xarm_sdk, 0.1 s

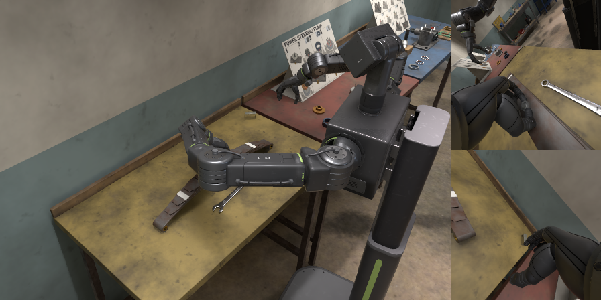R 434 -327 162, 0 0 -100, 99 10 0, 58, tips 12 4 105, 18 75 105, 4 74 105, -10 75 102, -23 76 91. L 494 104 101, 0 0 -100, 41 91 0, 6, tips 15 -27 90, 15 -52 91, 5 -37 53, -8 -35 48, -18 -34 43. Base. Camera -121 1065 1038, 41 -67 -61, -85 -53 1
right.set_servo_cartesian([434.0, -327.3, 161.7, 179.9, 0.0, 95.9])
right.set_gripper_position(609)
right.move_thumb(12.3, 4.2, 104.6)
right.move_index(17.9, 74.9, 105.4)
right.move_middle(3.6, 74.3, 105.1)
right.move_ring(-10.4, 75.2, 101.9)
right.move_little(-23.2, 76.4, 91.2)
left.set_servo_cartesian([494.0, 104.4, 101.3, 179.9, 0.0, 156.0])
left.set_gripper_position(61)
left.move_thumb(14.9, -26.5, 90.1)
left.move_index(14.9, -52.4, 91.0)
left.move_middle(5.5, -37.4, 52.8)
left.move_ring(-8.2, -34.6, 47.6)
left.move_little(-18.4, -34.1, 43.1)
base.move(0.0, 0.0, 0.0)

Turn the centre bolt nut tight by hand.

right.set_servo_cartesian([433.4, -327.1, 162.2, 179.9, 0.0, 95.9])
right.set_gripper_position(610)
right.move_thumb(12.7, 3.9, 104.7)
right.move_index(17.9, 74.7, 105.4)
right.move_little(-23.1, 76.6, 91.7)
left.set_servo_cartesian([494.4, 104.4, 101.1, 179.5, 0.0, 172.7])
left.set_gripper_position(81)
left.move_thumb(14.9, -24.6, 90.0)
left.move_index(14.9, -53.4, 90.7)
left.move_middle(5.5, -36.9, 53.3)
left.move_ring(-8.4, -34.9, 47.7)
left.move_little(-17.9, -34.4, 42.8)
